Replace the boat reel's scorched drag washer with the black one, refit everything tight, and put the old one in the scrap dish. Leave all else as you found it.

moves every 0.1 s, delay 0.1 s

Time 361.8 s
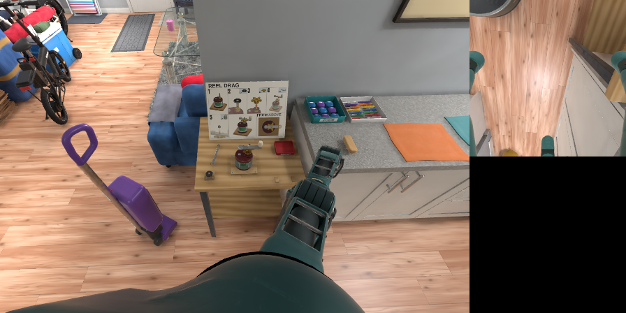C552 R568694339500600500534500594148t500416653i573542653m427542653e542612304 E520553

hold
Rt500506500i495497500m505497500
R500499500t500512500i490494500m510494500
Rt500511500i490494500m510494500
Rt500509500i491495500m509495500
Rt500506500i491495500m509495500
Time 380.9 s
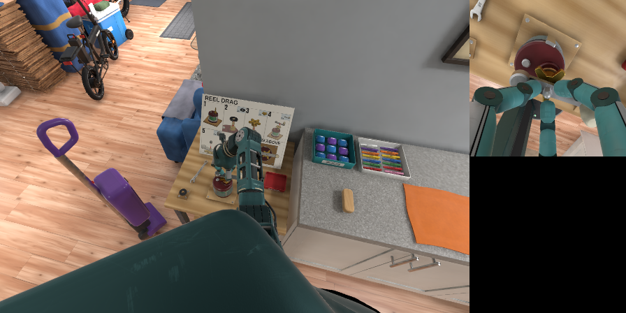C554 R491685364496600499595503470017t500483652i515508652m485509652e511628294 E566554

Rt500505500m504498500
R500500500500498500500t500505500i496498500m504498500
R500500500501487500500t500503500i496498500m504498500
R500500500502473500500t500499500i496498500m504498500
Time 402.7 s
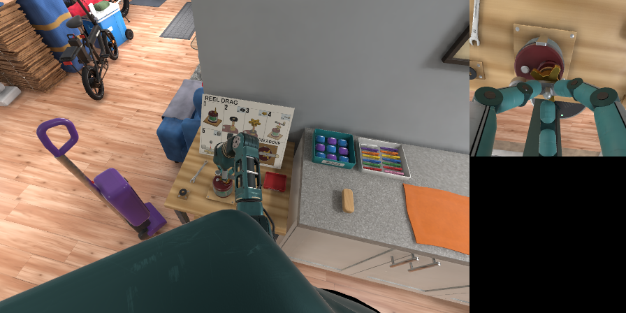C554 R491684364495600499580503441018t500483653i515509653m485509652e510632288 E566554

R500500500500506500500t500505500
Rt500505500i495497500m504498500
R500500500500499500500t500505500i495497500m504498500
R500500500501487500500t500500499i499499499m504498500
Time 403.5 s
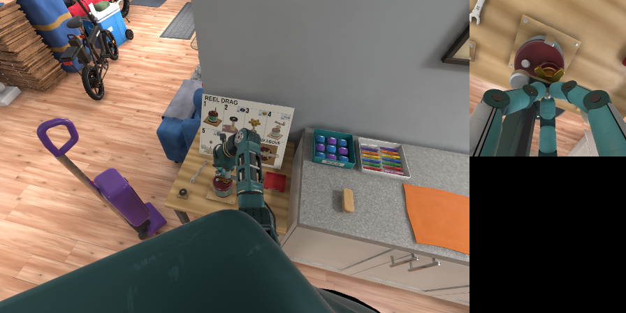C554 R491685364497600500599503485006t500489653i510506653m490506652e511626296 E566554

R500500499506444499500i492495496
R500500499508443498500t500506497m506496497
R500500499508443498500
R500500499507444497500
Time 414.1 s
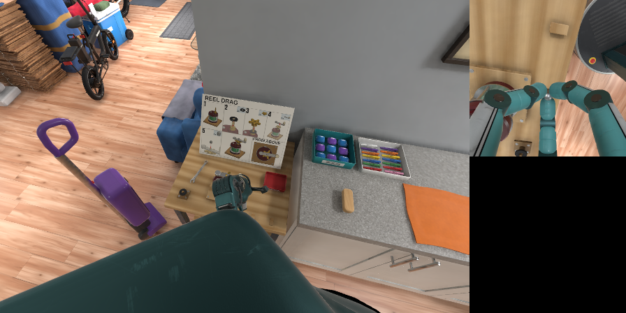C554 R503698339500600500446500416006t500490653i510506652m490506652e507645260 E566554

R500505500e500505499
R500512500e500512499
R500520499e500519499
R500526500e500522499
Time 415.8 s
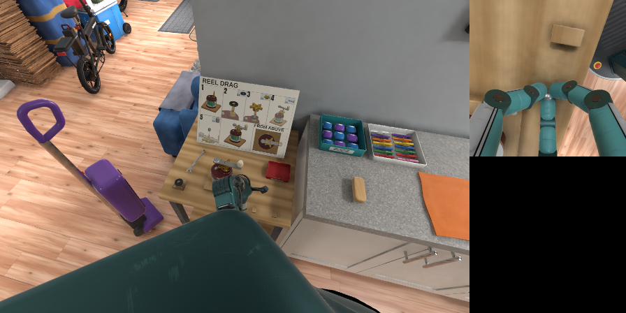C554 R503698339500600500446500416006t500490653i510506652m490506652e507645260 E566554

R500500500t500501500i499500500m501500500
R500499500t500499500i501500500m499500500
R500498500t500498500i501501500m499501500
R500494500t500498499i502501499m498501499
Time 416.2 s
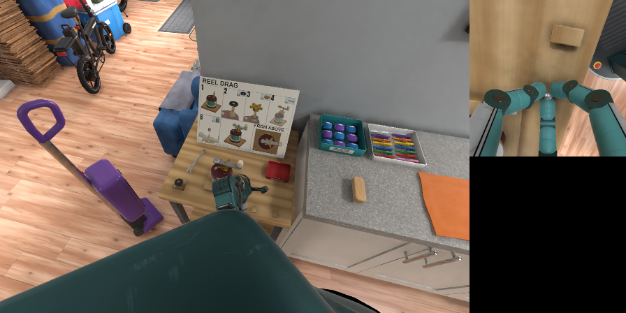C554 R503698339500600500446500416008t500488653i511506653m489507652e507645260 E566554

R500483500t500497500i502501500m498501500
R500470500t500492500i506503500m493504500
R500458500t500487500i510506500m489506500
R500450502500499500500m491505501
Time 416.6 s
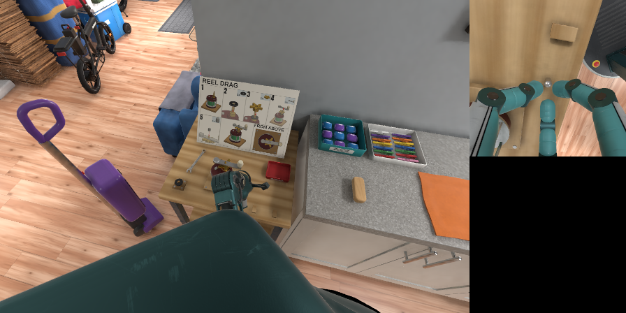C554 R503689339500600500446500416018t500483653i514508653m485509652e507645260 E566554

R500446506500498500500
R501447511499497500500m498501500
R502449518499495500500
R502452524499493500500
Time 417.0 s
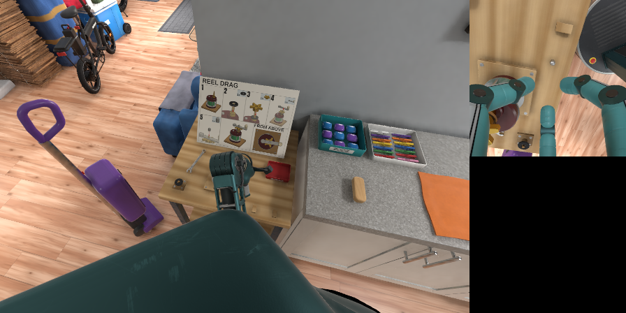C554 R503667342500600500449500414035t500474652i522513652m478513652e506643268 E566554

R503453529500492500500
R503455532500491500500
R503460534500490500500
R503477531500491500500
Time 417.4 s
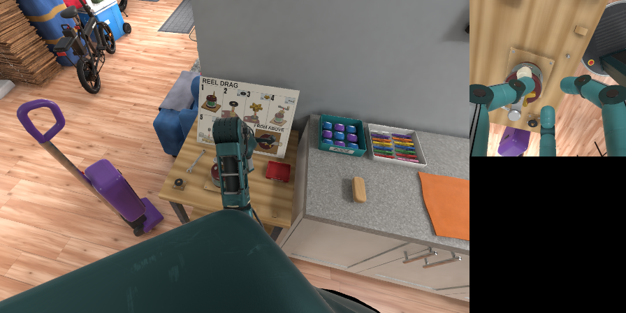C554 R504648354500600500459500409035t500474652i522513652m478513652e505634285 E566554

R502509520500494500500
R501534509
R500540501
R500533499
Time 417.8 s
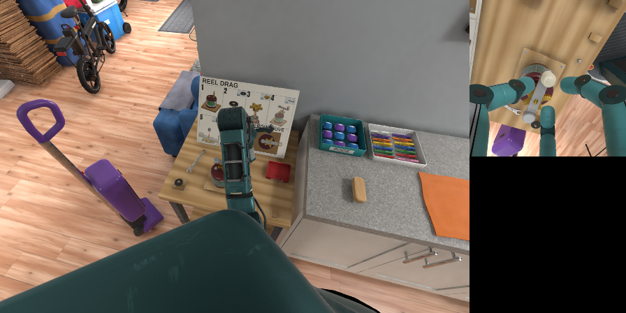C554 R504653361500600499466499406035t500474652i522513652m478513652e505630290 E566554

R500525499
R500517500
R500508500
hold
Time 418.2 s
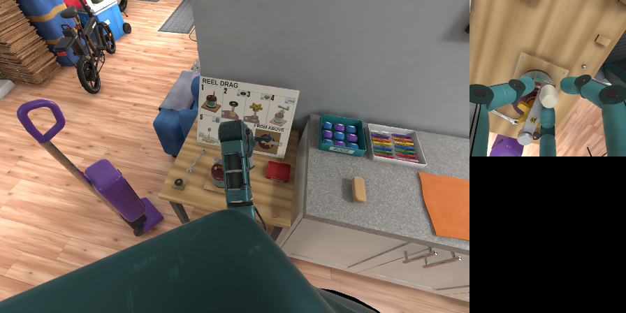C554 R504662361500600500466500406035t500474652i522513652m478513652e506633286 E566554

hold
hold
Rt500505500i496498500m503498500
hold
Rt500505500i496498500m504498500
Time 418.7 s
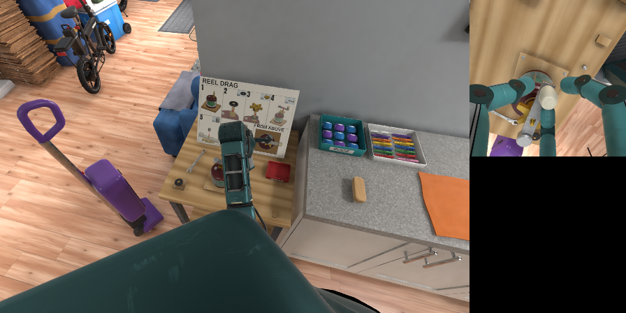C554 R504662361500600500466500406032t500476653i521512652m479512652e506634286 E566554

Rt500505500i496498500m504498500
Rt500505500i496498500m504498500
Rt500505500i496498500m504498500
Rt500505500i496498500m504498500
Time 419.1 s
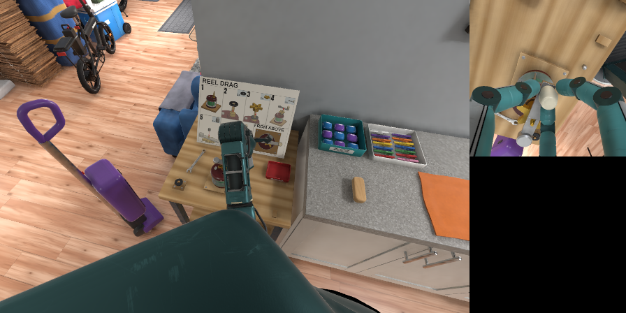C554 R504662361500600500466500406021t500482653i516509653m483510652e506634286 E566554

Rt500501500i499500500m504498500
Rt500501499i499499499m501500500
Rt500505497i493496496m505497497
Rt500510495i487493493m510494494
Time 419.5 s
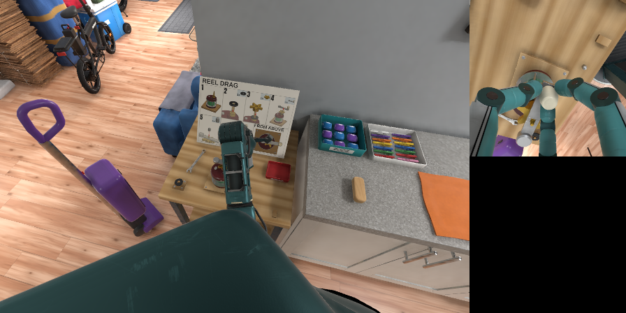C554 R504662361500600500466500406018t500484653i516509653m485509653e506634286 E566554

Rt500510496m511494494
hold
hold
R500496500
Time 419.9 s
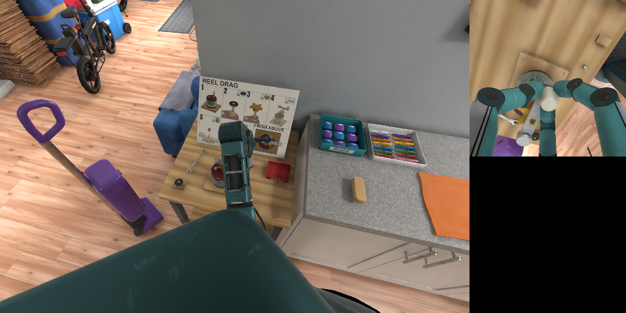C554 R504662361500600500466500406015t500485652i514508652m486508652e506634286 E566554

R499492500
R499483501
R501476499
R508471494500501500500
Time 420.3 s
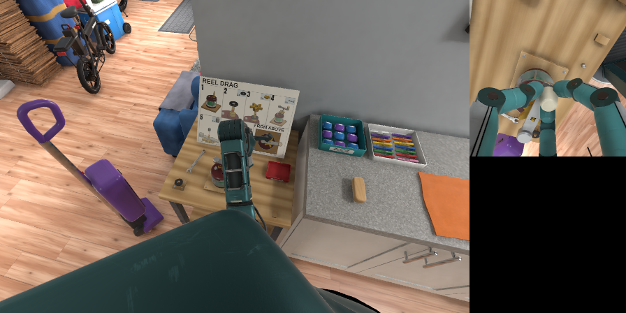C554 R504658361500600500466500406015t500485652i514508652m486508652e506632288 E566554

R516474488500503500500t500510495i488493494m512493493
R526493481500505500500t500511494i486492492m514492492
R533515475500506500500t500513494i485491492m515491491
R537529472499507500500
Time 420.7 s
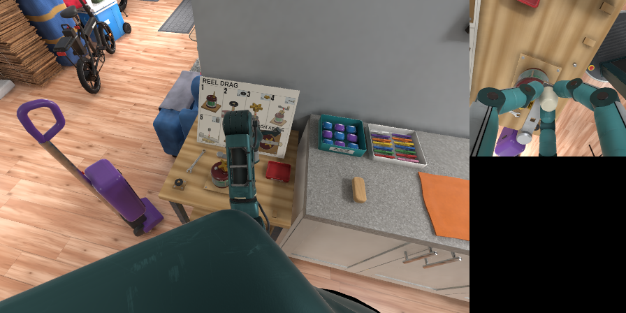C554 R510650357500600501462501407015t500486652i514508652m486508652e508632287 E566554

R535532473499506500500t500512494
R530537477500505500500
R524543482500504500500
R515549489500503500500
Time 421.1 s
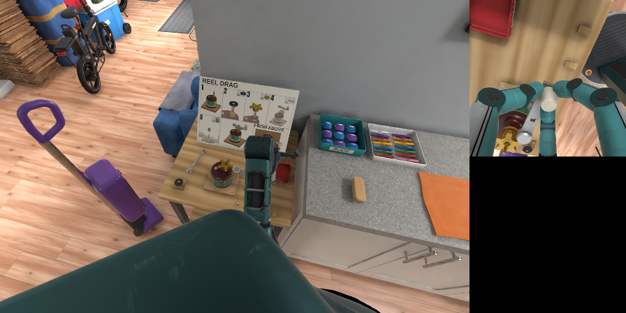C554 R525666346500600500454500411015t500486652i514508652m486508652e514642271 E566554

R507550495
R502547498
R500541500
R500531500
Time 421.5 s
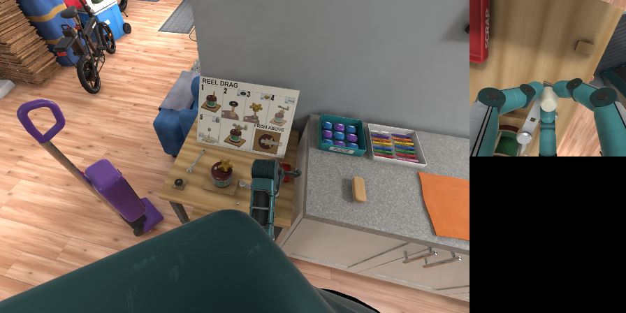C554 R528685344499600500452499412014t500486652i514508652m486508652e515644264 E566554

R500522500
R500515500
R500512500
hold
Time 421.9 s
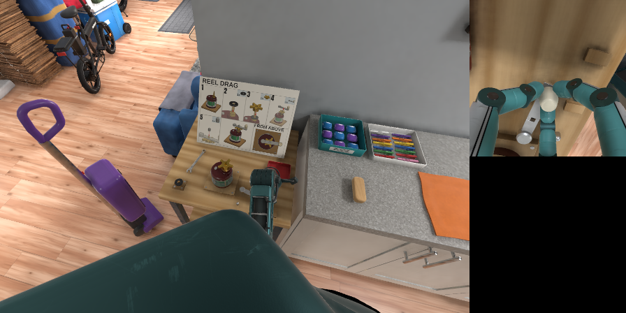C554 R528694344500600500452500412014t500486652i514508652m486508652e514645263 E566554

hold
R500501499
hold
Rt500509496i489494495m512493494
Rt500503498i496498498m504498498
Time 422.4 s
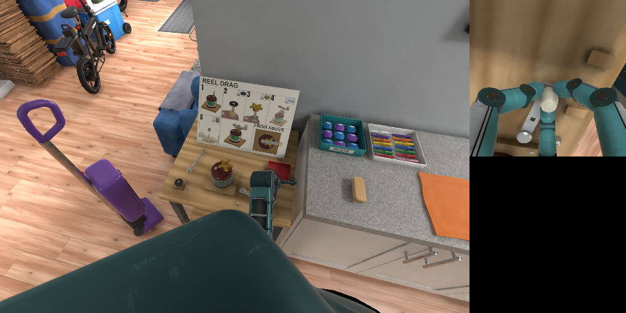C554 R528695344500600500452500412014t500486652i514508652m486508652e514645263 E566554

R500500500t500499500i501500500m499500500
R500499500t500499500i501501500m499501500
R500496500t500498500i502501500m499501500
R500487500t500498500i502501500m498501500
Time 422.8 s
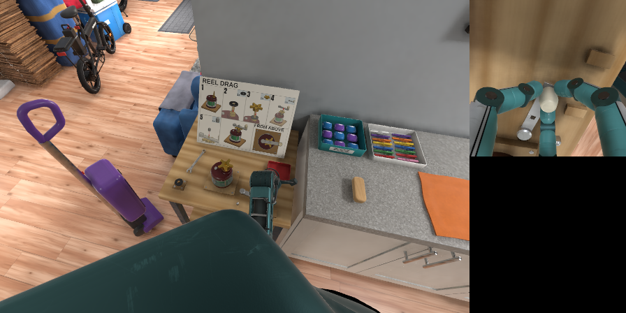C554 R528695344500600500452500412018t500484652i515509652m484509652e514645263 E566554

R498476502t500493500i505503500m495503500
R492465509t500488500i509505500m490506500
R484460517500501499500t500484500i513508500m486508500
R477460524t500482500i516509500m484509500
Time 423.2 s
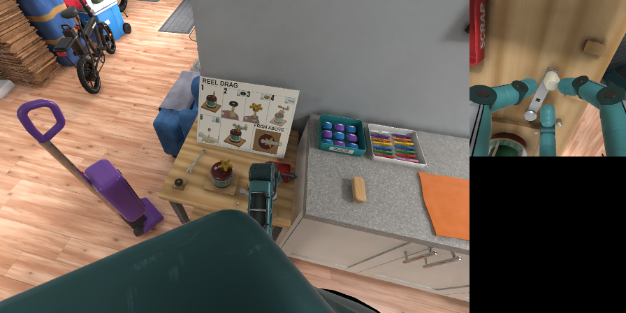C554 R525682347500600500452500412039t500472652i523514652m475514652e513643268 E566554

R473463528t500484500i515508500m486508500
R472464529m492505500
R472464529500501501500
R472464529
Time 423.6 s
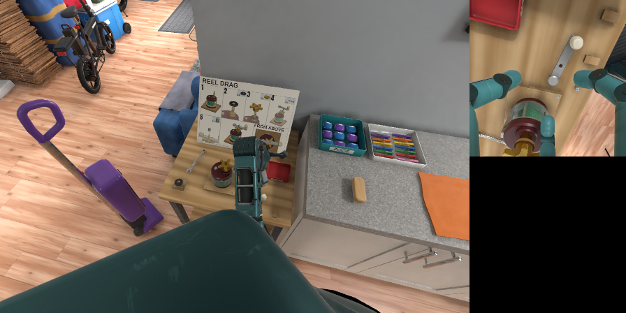C554 R514667358500600500451500413070t500456652i537522652m462522652e509636282 E566554

R472467528500501500500
R473479527500501500500
R476495524500501500500
R485513515
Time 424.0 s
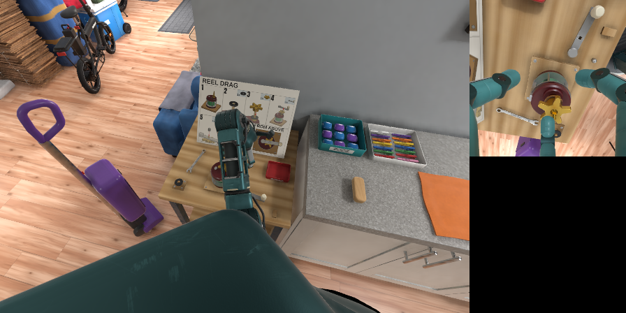C554 R504658368500600500450500413071t500456652i538522652m462522652e505629292 E566554

R494523506
R500524501
R501518500
R501510500
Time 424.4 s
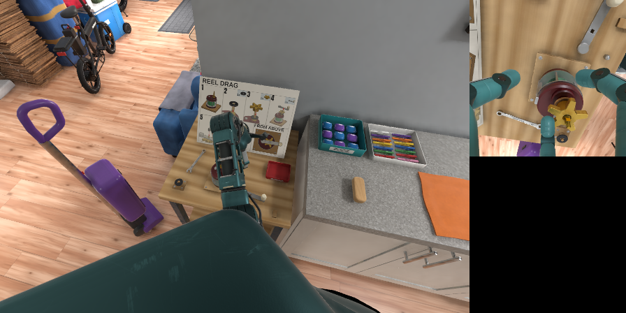C554 R501667371500600500450500414071t500456652i538522652m462522652e503628293 E566554

hold
hold
hold
R498499498
R496499496500501500500
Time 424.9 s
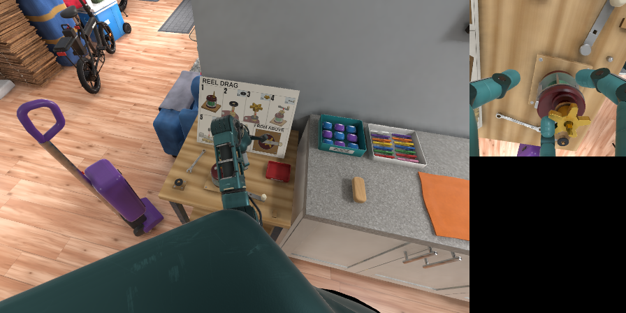C554 R501668371500600500450500414071t500456652i538522652m462522652e503628292 E566554

R494499496
R493500496m498501500
R491500496
R490500494
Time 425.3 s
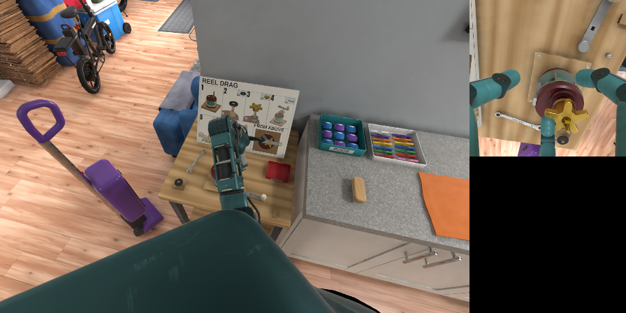C554 R499668369500600500449500414070t500456652i538522652m464521652e502629291 E566554

R490500488m497502501
R492500483m496502501
R497499480
R504499479
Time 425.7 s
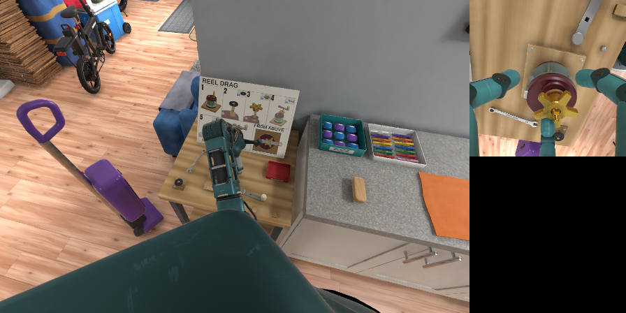C554 R496668364500600500449500414072t500456652i538522652m461522653e501632287 E566554

R511500481
R516500486
R520500493m502499499
R521500499m503498499
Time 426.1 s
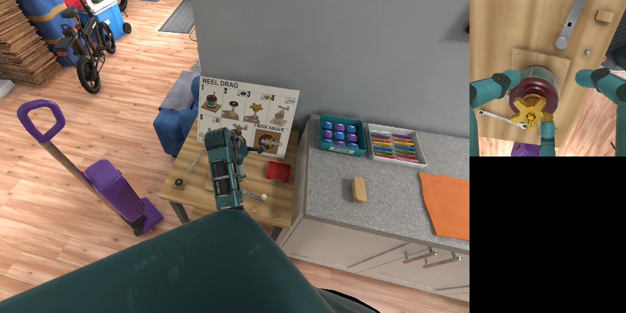C554 R500668358500600501449501414075t500456652i538522652m458524653e504635282 E566554

R520499507m505497499
R517499512
R512499518500500500500m506497499
R506500522m505497499
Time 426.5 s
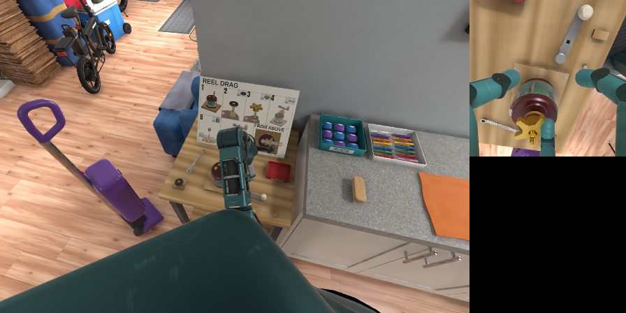C554 R508668361500600500449500414073t500456652i538522652m460523652e507634286 E566554

R498500523m504498500
R491500520
R484500514m500500501
R480500509m498501501
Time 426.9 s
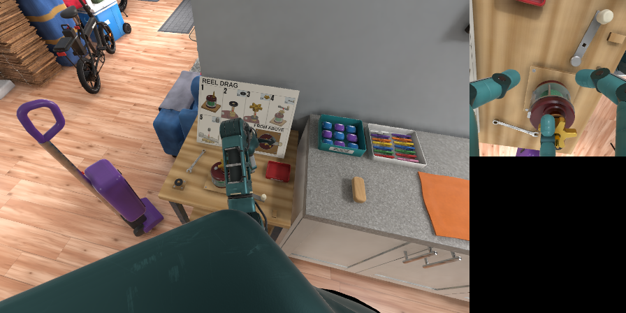C554 R506667369500600500449500414068t500456652i538522652m466519652e505629292 E566554

R479500502m496502501
R479501496m495503501
R483501488m494504501
R486501482m493504501
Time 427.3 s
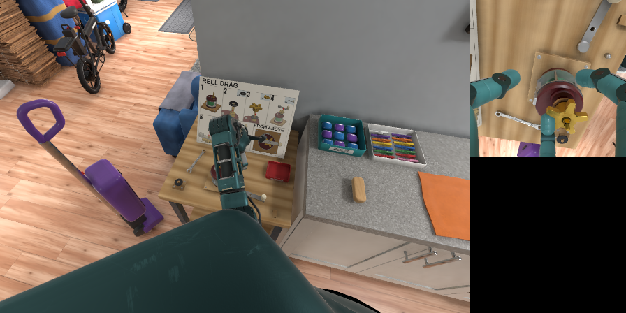C554 R498667369500600500449500414068t500456652i538522652m466520652e501629291 E566554

R494500479m494503501
R500499478m495503500
R508499480
R514500484m499500500
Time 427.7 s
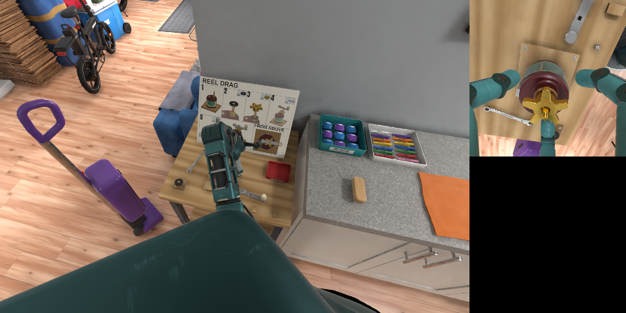C554 R496667362500600500449500414073t500456652i538522652m459523653e501632286 E566554

R519500490m502499500
R521500496m504498500
R521500503
R519500510m506497499
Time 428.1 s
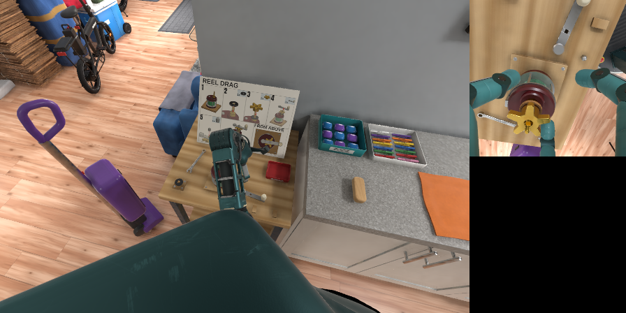C554 R504667358500600500449500414075t500456652i538522652m457525653e505635283 E566554

R514499516m507496499
R509499521m507496499
R501500523m505497499
R494500521m503498500
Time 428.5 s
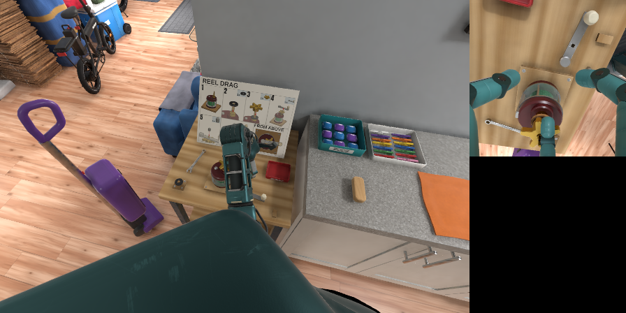C554 R508667364500600500449500414070t500456652i538522652m463521652e506632289 E566554

R487500517
R482500512m499501501
R479500505m497502501
R480500500m495503501
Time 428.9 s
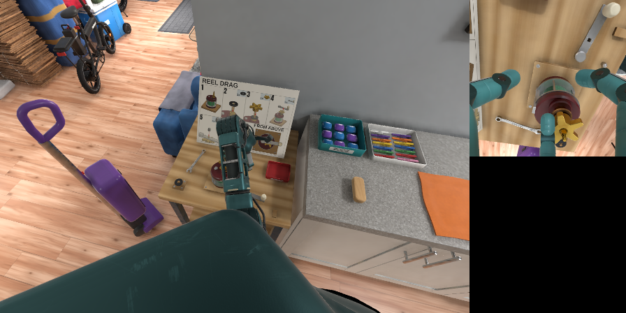C554 R503667370500600500449500414067t500456652i538522652m467519652e503628293 E566554

R487501498m494503501
R494501498m494504501
Rm494504501
hold
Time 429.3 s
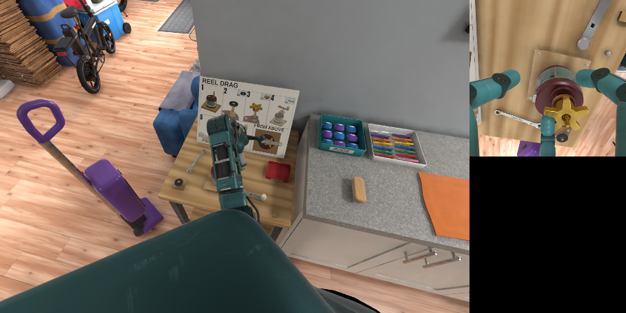C554 R499667370500600500449500414070t500456652i538522652m464521652e502628292 E566554

Rm495503500
Rm496502500
R496500495
R490499489
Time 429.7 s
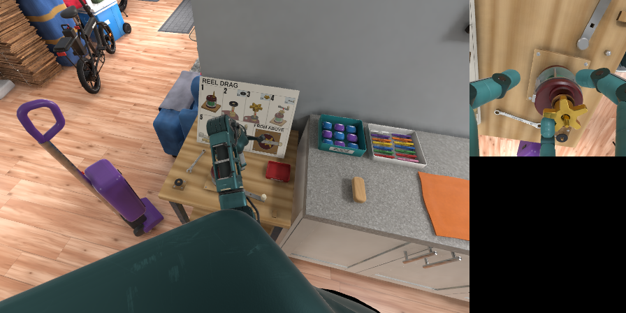C554 R499667370500600500449500414072t500456652i538522652m461523653e502628292 E566554

R490499483
R494499479
R502500479m499501500
R509500480
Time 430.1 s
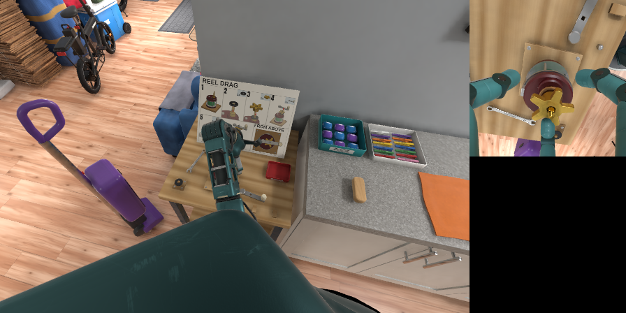C554 R496667363500600500449500414074t500456652i538522652m459524653e501633286 E566554

R516500485m502499500
R520500491m503498500
R521500499m504498500
R521500505m505497500
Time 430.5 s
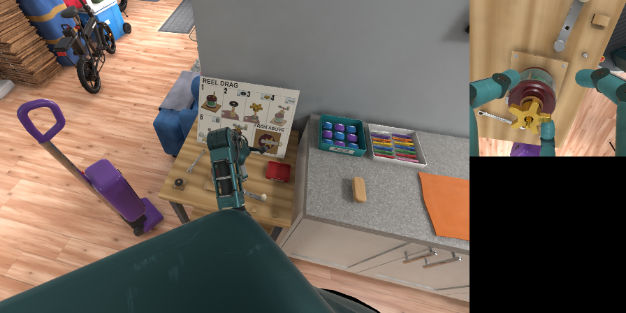C554 R501667358500600500449500414075t500456652i538522652m458524653e504635283 E566554

R518500511m506497500
R514499517m506496500
R506500521m506497499
R499500523
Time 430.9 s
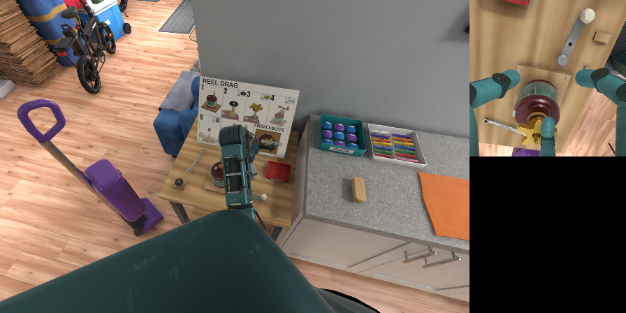C554 R508667363500600500449500414071t500456652i538522652m462522653e507632288 E566554

R492500520
R486500516
R481500510m498501500
R479500504m496502501
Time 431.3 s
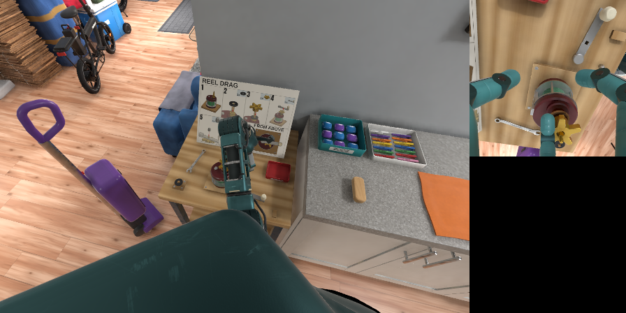C554 R505667370500600500449500414068t500456652i538522652m467519652e504628293 E566554

R479500496m495503501
R481500490m494503501
R486501484m494504501
R492501479m494503501
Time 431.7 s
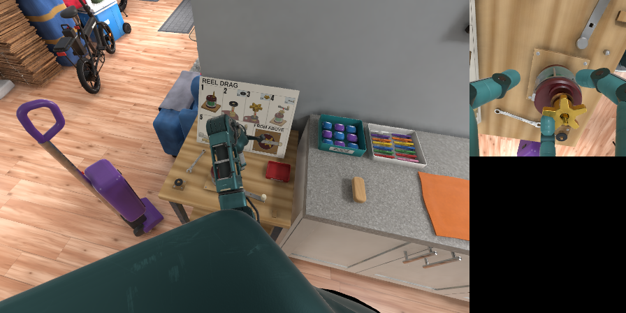C554 R498667369500600500449500414069t500456652i538522652m465520652e501628291 E566554

R499500478m495503501
R506499479
R513499483
R518500488m501499500
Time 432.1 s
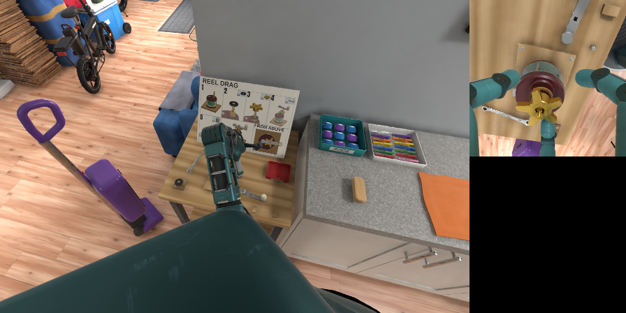C554 R497667360500600500449500414074t500456652i538522652m458524653e502634284 E566554

R521500495
R521500501m504498499
R519500509m505497499
R516500515m506497499
